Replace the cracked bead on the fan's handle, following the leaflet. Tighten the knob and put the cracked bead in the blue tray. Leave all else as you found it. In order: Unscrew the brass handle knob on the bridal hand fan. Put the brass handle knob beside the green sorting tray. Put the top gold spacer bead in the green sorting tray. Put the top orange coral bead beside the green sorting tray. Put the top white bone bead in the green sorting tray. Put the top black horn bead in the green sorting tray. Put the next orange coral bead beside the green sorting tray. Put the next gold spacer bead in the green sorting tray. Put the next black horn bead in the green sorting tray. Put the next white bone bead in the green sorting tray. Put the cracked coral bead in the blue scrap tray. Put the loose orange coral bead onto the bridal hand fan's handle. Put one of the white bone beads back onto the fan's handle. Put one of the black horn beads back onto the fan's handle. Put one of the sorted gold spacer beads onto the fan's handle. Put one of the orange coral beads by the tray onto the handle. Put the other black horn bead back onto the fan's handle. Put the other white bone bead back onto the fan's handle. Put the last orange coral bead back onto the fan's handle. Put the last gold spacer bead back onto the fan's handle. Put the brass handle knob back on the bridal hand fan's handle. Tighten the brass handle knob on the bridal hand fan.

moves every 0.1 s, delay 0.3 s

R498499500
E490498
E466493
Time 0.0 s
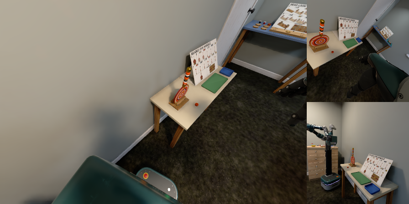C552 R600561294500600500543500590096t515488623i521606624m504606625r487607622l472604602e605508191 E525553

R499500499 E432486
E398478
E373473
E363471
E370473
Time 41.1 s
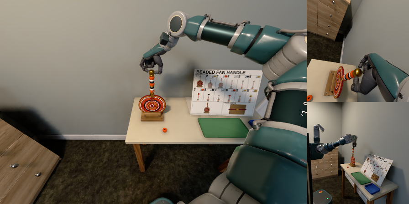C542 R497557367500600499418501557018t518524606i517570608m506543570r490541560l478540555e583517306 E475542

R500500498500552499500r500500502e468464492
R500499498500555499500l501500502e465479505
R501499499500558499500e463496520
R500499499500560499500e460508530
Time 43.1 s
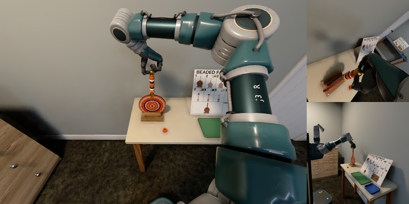C542 R497557366500600500589501546012t518528606i518567609m506544574r490540566l478539560e549511318 E475542

R500499499500496500500t500504498i501490497m500500497r500500497
R500499499500476500500t501506497i502491496m500500497l501501497e518495492
R499499499500455500500t501507497i502491496m500500497r500500497
R500498498501443500500t501507498m500500497r500500497l501501498
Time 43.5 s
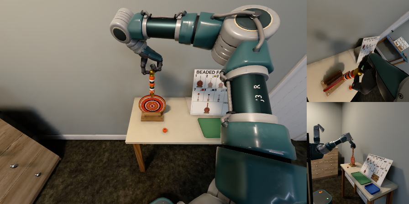C542 R497557366500600499588501547012t517528606i517566608m506544572r490540564l479539558e550511318 E475542

R499498499501441500500m500500497l500500498
R499498499501440500500m500500497r500500497l500500498e552526491
R499498499501440501500m500500497l500500498
R499498499501442501500
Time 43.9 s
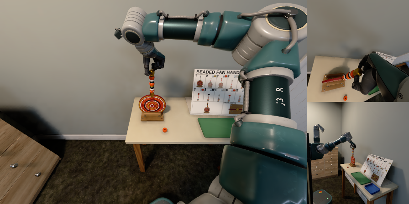C542 R498556366500600499537501593011t517528606i518565608m506544569r490540561l479540555e566512314 E475542

R499499499501443500500m500500497r500501497l500501498e529529494
R499499500501444500500
R499499500501446500500
R499499500501447500500t502507497m500501499r500501499l500501499e500519508
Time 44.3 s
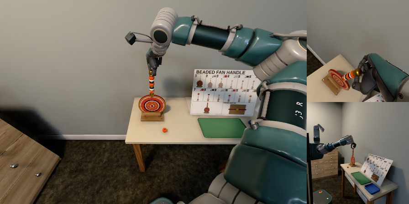C542 R497557366500600499457501590011t516528607i518565608m506544565r490540558l478540553e582524310 E475542

R498500500500446500500
R498500500499445500500e480506516
R498501499499444500500i501492497m500501499r500502499e470491516
R498501498500443500500e460481516
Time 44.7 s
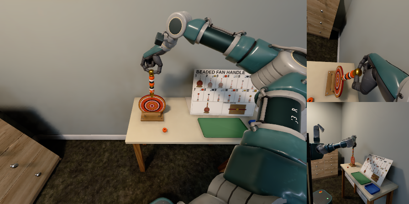C542 R497556367500600500407501536012t518528607i518565608m506544563r490542556l478542551e582531313 E475542

R498501498500441500500
R498501498500440499500
R499501497499440499500
R499501497499451499500
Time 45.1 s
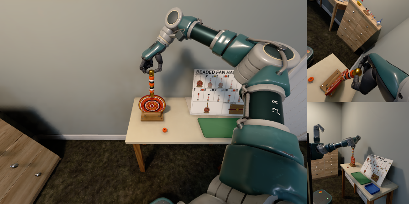C542 R497556367499600501409500458012t519528607i518564608m506545562r490543556l478542551e568526320 E475542

R499501497499472499500
hold
R500501498499498498500
hold
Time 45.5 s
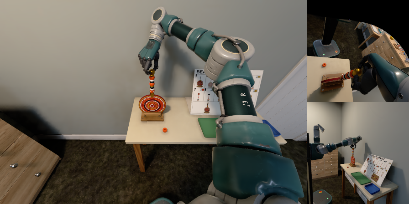C542 R497556366498600500453499412012t519528606i518565608m506545562r490543556l478542551e550526326 E475542

hold
hold
R500501498500501498500t499504498i500495498
R500501498500505498500t500501500i500499500
